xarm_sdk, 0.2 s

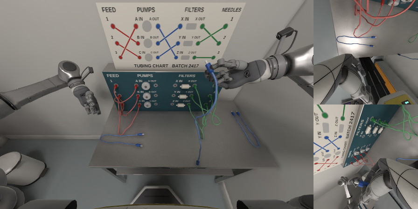R 448 -167 521, 0 99 16, 40 15 -90, 3, tips 17 37 122, 19 63 124, 7 49 67, -11 47 60. L 445 272 330, -77 -64 0, 0 1 100, 17, tips 16 -27 122, 17 -74 123, 7 -47 80, -11 -44 72. Base. Head 0 46. Camera 135 0 685, 69 0 -72, 0 -100 0
right.set_servo_cartesian([448.0, -167.1, 520.7, -79.7, -23.5, -4.3])
right.set_gripper_position(21)
right.move_thumb(17.5, 37.1, 121.9)
right.move_index(18.6, 63.0, 124.0)
right.move_middle(6.9, 48.7, 66.9)
right.move_ring(-10.9, 47.3, 59.9)
left.set_servo_cartesian([444.7, 272.1, 330.1, 89.7, -0.2, -50.2])
left.set_gripper_position(139)
left.move_thumb(15.9, -27.4, 122.0)
left.move_index(17.4, -74.1, 123.3)
left.move_middle(7.0, -47.0, 79.9)
left.move_ring(-10.8, -43.7, 71.5)
base.move(0.0, 0.0, 0.0)
head.move(0.0, 45.9)

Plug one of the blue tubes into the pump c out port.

right.set_servo_cartesian([489.1, -160.1, 520.2, -78.5, -20.3, -8.7])
right.set_gripper_position(0)
right.move_thumb(18.5, 50.1, 116.9)
right.move_index(21.6, 49.0, 116.9)
right.move_middle(6.9, 48.7, 67.9)
right.move_ring(-10.8, 47.3, 59.2)
left.set_servo_cartesian([445.4, 272.2, 329.9, 89.7, -0.2, -50.2])
left.move_thumb(15.4, -27.1, 122.3)
left.move_index(17.2, -74.3, 123.2)
left.move_middle(7.0, -47.1, 80.1)
left.move_ring(-10.8, -43.7, 70.8)
